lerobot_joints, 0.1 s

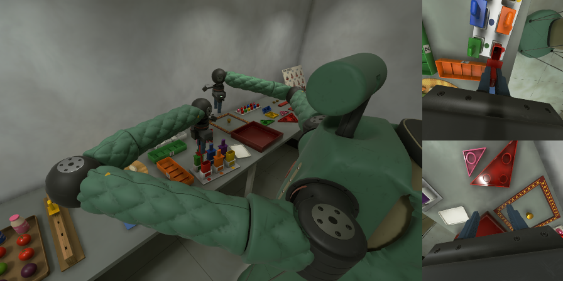R joints 73 77 -60 110 91 -103 -11, 662 -539 1001, 0 0 -100, 68 -73 0, 60. L joints 97 20 -89 120 -84 90 -17, 548 -113 980, 0 0 -100, -89 46 0, 11. Torso joints 578. Base. Camera 180 552 1515, 36 -76 -54, -90 -44 2
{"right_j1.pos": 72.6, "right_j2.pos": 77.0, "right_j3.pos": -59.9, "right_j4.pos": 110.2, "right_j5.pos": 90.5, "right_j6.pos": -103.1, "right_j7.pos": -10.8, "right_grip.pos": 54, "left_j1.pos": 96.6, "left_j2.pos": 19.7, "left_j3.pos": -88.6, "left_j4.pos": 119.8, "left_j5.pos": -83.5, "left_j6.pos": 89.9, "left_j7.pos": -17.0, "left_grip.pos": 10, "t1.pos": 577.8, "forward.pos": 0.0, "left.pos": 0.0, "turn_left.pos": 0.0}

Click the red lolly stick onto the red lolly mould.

{"right_j1.pos": 72.6, "right_j2.pos": 76.9, "right_j3.pos": -59.9, "right_j4.pos": 110.3, "right_j5.pos": 90.5, "right_j6.pos": -103.2, "right_j7.pos": -10.7, "right_grip.pos": 54, "left_j1.pos": 96.4, "left_j2.pos": 18.0, "left_j3.pos": -88.4, "left_j4.pos": 120.1, "left_j5.pos": -83.4, "left_j6.pos": 89.6, "left_j7.pos": -15.7, "left_grip.pos": 6, "t1.pos": 577.8, "forward.pos": 0.0, "left.pos": -0.2, "turn_left.pos": 0.0}
